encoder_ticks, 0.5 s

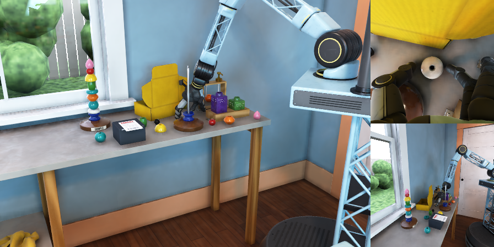R joints 20 54 14 110 50 -16 39, 782 -115 24, 44 -12 -89, -24 -97 1, 72, tips 0 -51 175, 30 117 164, 0 45 178, -30 121 160. Torso joints 566. Camera -100 1554 666, 44 -83 -35, -89 -46 -1
2270,2659,2211,3296,2612,1870,2488,72,0,-51,175,30,117,164,0,45,178,-30,121,160,566

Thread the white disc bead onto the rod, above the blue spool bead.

2270,2659,2211,3295,2613,1869,2488,26,0,-30,172,30,115,164,0,15,171,-30,115,164,566
